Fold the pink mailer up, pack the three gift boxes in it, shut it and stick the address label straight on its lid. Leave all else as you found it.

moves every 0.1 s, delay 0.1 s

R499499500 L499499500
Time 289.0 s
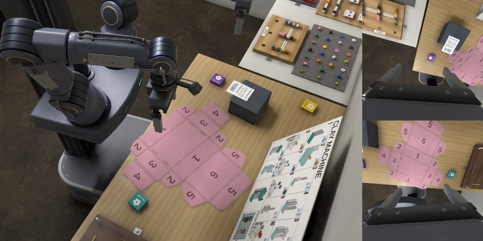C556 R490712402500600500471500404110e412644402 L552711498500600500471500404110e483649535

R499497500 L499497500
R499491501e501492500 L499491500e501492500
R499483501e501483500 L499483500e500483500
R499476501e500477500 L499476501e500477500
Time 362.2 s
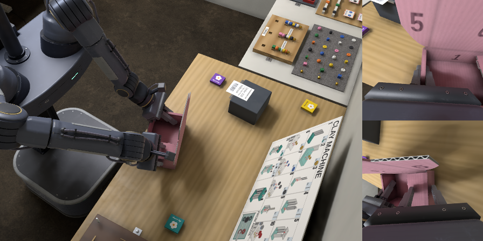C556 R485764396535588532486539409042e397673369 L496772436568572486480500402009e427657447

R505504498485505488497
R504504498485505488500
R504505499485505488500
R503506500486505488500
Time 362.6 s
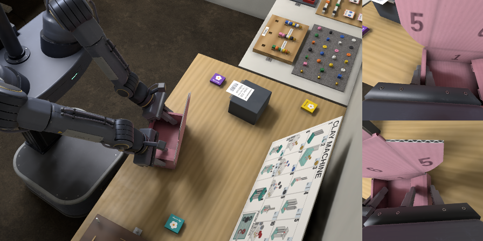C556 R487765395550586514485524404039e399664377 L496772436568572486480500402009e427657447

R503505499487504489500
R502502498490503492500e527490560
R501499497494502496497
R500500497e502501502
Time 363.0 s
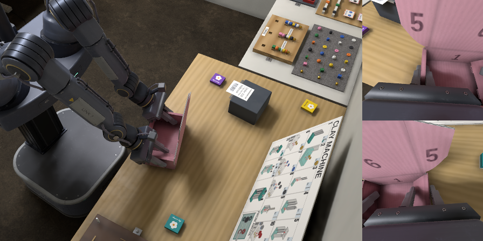C556 R488767395563577496482509402039e412654405 L496772436568572486480500402009e428657447

R500505499496502498500e508505514
R500510499491503493464e520512542
R500509499490503492500e521514546
R499505498
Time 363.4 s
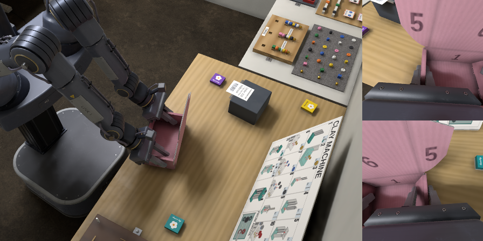C556 R488769393568572488480502402022e416656416 L496772436568572486480500402009e428657447

R499505495498501499500
R498506495
R499506499
R499506499 L499501499
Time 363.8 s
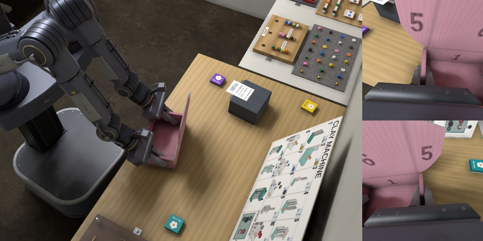C556 R488768392570570486479501402009e416657415 L496772436568572486480500402009e428657447

hold
hold
R499509499
R499513499
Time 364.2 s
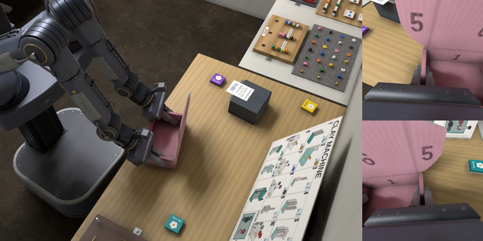C556 R488768392570570486479500402009e417657416 L496772436568572486480500402009e428657447

R499516499
R499518499
R499519499
hold
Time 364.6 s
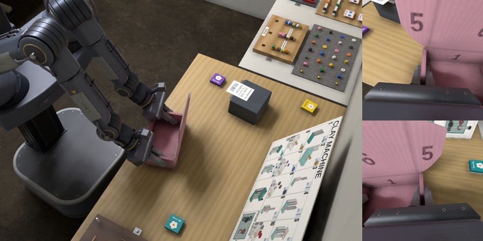C556 R488768392570570485480500402009e417657416 L496772436568572486480500402009e428657447

hold
hold
hold
R499519499
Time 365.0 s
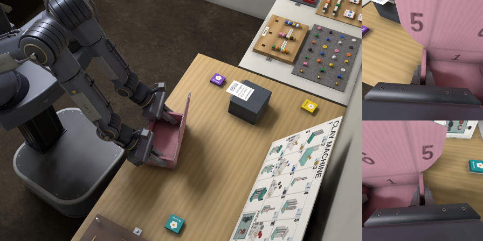C556 R488768392570570485480500402009e417657416 L496772436568572486480500402009e428657447

R499520499500501502510
R499520499500501502503
hold
R499521499
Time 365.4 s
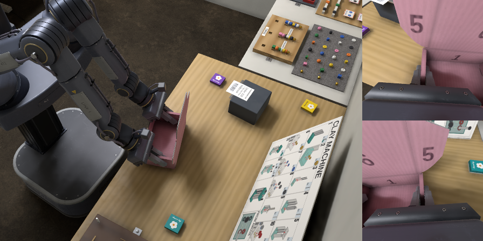C556 R487770392569570485480499402013e417658416 L496772436568572486480500402009e428657447

R502517499501501500500
hold
hold
hold
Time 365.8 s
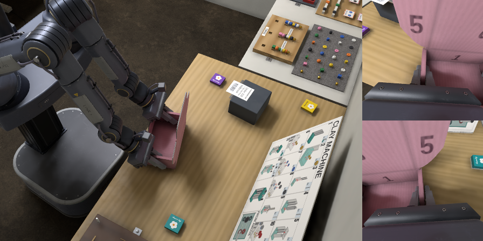C556 R487772392568572485479500402012e418659416 L496772436569572487480500402009e427657447

hold
R502497499
R502489500499500498488
R503486500
R500490501
